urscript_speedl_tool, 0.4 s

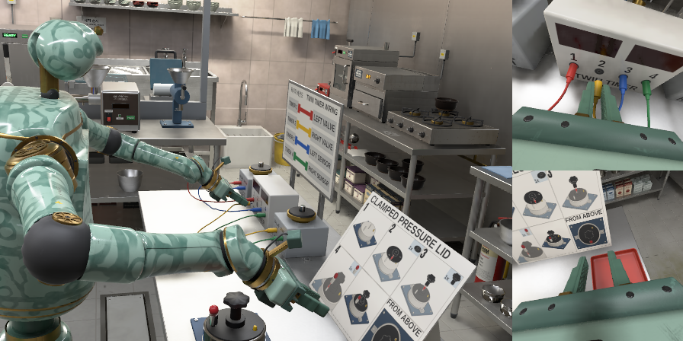R 146 517 880, 79 56 23, 28 1 -96, 34. L 1 645 1731, 80 56 22, 27 0 -96, 13. Base. Camera 708, 2 29 96, 100 -7 0

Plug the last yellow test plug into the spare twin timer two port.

speedl(in_tool([0.000, 0.000, 0.000, 0.00, 0.00, 0.00]), a=5) # right
rq_move(177) # right
speedl(in_tool([0.001, 0.000, 0.014, -0.01, 0.00, 0.00]), a=5) # left
rq_move(254) # left
set_base([0.000, 0.000, 0.000])
